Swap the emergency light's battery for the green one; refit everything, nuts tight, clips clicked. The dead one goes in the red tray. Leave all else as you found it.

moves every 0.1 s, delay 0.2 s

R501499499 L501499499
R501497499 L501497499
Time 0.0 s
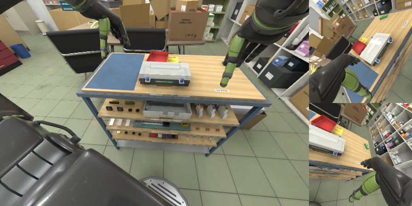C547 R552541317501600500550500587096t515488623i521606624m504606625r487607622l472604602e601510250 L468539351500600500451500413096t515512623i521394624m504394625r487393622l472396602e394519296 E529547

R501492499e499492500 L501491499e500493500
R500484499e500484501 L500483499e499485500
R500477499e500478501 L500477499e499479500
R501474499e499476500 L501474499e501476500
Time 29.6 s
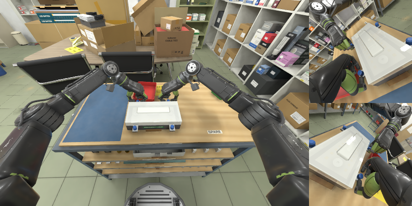C546 R521612357500600500400500498013t517527607i517567608m506543574r490540566l479539560e589574302 L478611357500600500400500498013t517473606i517433608m506456574r490460566l479461559e410574301 E500546

Rt501506498i501495498m500500499r500500499l500500499 Lt501495499i501505498m500500499r500500499
Rt500503500i500497500m500500501r500501500l501500500 Lt500497500i500503500m500500501r500500501
Rt500506497i501494497m500500499r500500499l500500499 Lt501494498i501506497m500500499r500500499l500500499
Rt501513494i502488494m500500497r500500497l500500497 Lt500500501i500500501m500500501r500500501l500500501
Rt502517491i503485491l501500497 Lt500496498i501506498m500500499r500500499l500500499
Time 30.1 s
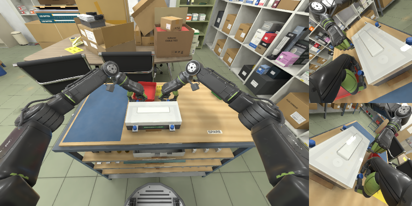C546 R521612357500600500400500498007t517530606i518563607m506543574r490540565l479539559e589574302 L478611357500600500400500498008t517469606i518437607m506456574r490460566l479461559e410574301 E500546

R499499499t500498501i499503502m500500502r500500502l500500501 L500500499t500494497i501507497m500500497r500500497l500500497
R499503499i499504502m500500502r500500502l500500502 L500504499t501496498i501505498l501500497
R499508499i499505503m500500502r500500502 L500508499i501504499m500500497r500500497l501499497
R499507499t500498501i499502501m500501501r500500501l500500501 L500508499t500498500i500503500m500500497r500500497l501499498
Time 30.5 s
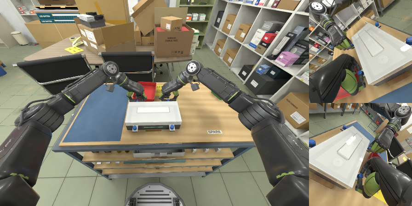C546 R521612358500600500400500498005t517532606i518561606m506543573r490540564l479539558e589574302 L478611357500600500400500498005t518467605i518440606m507456572r490460564l479461557e410574301 E500546

R500503499 Lt500499500i500502500m500500497l500500498
Ri500499500 Lt500500501i500502500m500500497r500499498l500500498
Rt500499502
Ri501495500 Lt499499500i500503500m500500501r500499500l500500501
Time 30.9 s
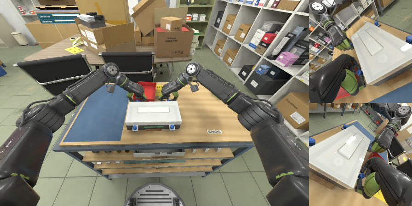C546 R521613358500600500400500498009t517530605i517564608m506544574r490540566l478539559e588575302 L478612358500600500400500498004t518467605i518439607m507456568r490460560l479460555e410575301 E500546

Rt500499501i501494499 Lt500491496i501509496m500500501l500500501
Ri501494499 Lt501483491i503516491m500499500r499499500
Rt501504500i501496498 Lt502479488i504520488m500499498r499499498l500499498
Rt501513495i502488493m500500497r500501498l501500498 Lm500500497
Rt503520491i504481488r500500497 Lm500500497r500499497
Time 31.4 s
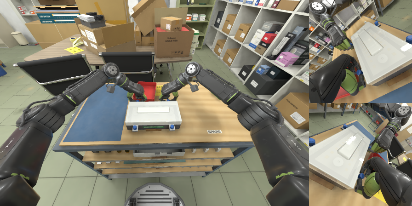C546 R521613358500600500400500498008t517530606i518561609m506544574r490540566l478539560e588575302 L478612358500600500400500498004t518467605i518440607m507456568r490459560l479460555e410575301 E500546

R500503499500500501500t503522489i505479485m500500497l501500497 L500503498500500499500t502478488m500500497l500499498
R501503499500500506500t503522488i505478484m500500497r500500497 L499503499500500494500t502478487r500499498
R501502499499500512500m500500497r500500497l501500497 L499503499500500489500
R500502500499500514500i505477484m500500497 L499502499500500486500
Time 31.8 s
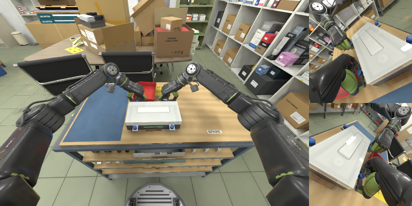C546 R521613358499600500400499498006t517531606i518561609m507544571r490540563l479539557e588575302 L478612358501600501400501498004t518467606i519440607m507455564r490458557l478459552e410575301 E500546

R500501499499500515500t503521489i505476482m500500497r500500497l500500498 L500501499500500485500t502479488i504521486
R499500499499500515500t503520490m500500497l500500498 L501500499500500485500
R498500499499500514500 L501500499500500486500
R497500499500500509500t503519491i505476480m500500497r499501498l500501498 L501501499500501491500
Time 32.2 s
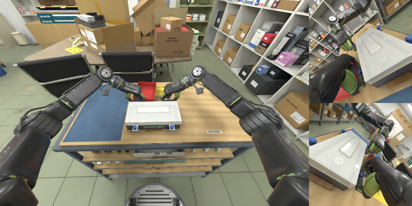C546 R521613358481598500402481497005t517533604i518562611m507544567r491540560l479539554e591580299 L478612358519598501402519498004t517466605i519439609m507455563r490457556l478458551e407580297 E500546

R498500499500500505500i504480485 L502501499500501496500
L502501499500500498500
R497500499m500501499r500501499l500501499
hold
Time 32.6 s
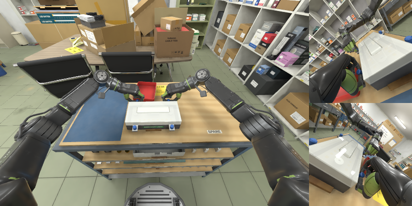C546 R521612358468595499405468497003t518534604i518559609m507544564r490541558l479540552e592584297 L479612358531595501405531498004t517466605i518439609m507455563r490457556l478458551e406584295 E500546

hold
Rt501510496i502488493 Lt501489495i502512493
Rt500499500i500499500m500499500 Lt500500501i500501500
Rt500498500i500502500 Lt500502500i500498500
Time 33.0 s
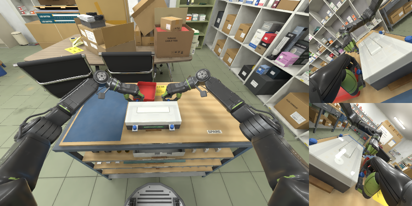C546 R521612358468595499405468497003t518534604i518560609m507545563r490541557l478541551e592584297 L479612358532595501405532498004t517466605i518439609m507455563r490457556l478458551e406584295 E500546

Rt500495501i500504499 Lt500505501i500496500
Rt499492502i499508498m500500503r500499502l500499502 Lt500507501i500493499m500501503r500501502l500500501
Rt499491503m500500506r500497503l501497503 Lt500508502m500500506r500501504l501502505
Rt499492503i500503500m500500507r500499506l500498505 Lt500507502i499497499m500502507l500501503
